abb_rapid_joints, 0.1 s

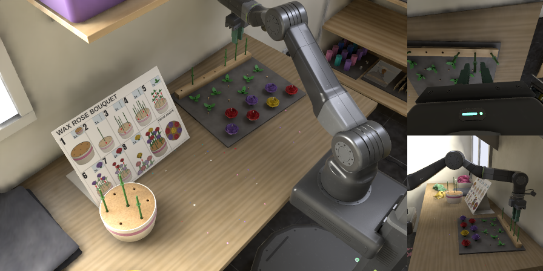R joints 18 73 23 0 84 -18, 756 -294 970, 0 0 -100, 0 -100 0, 24. Torso joints 525. Base. Camera -121 824 1988, 45 -47 -76, -72 -69 0
MoveAbsJ [18.0,72.9,22.6,0.1,84.4,-18.0], vmax, fine, tool0;
g_MoveTo 24.1;
Set_torso [525.3];
Set_base [0.0,0.0,0.0];

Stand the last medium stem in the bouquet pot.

MoveAbsJ [18.0,72.9,22.7,0.2,84.5,-18.0], vmax, fine, tool0;
g_MoveTo 0.1;
Set_base [0.1,0.0,0.0];
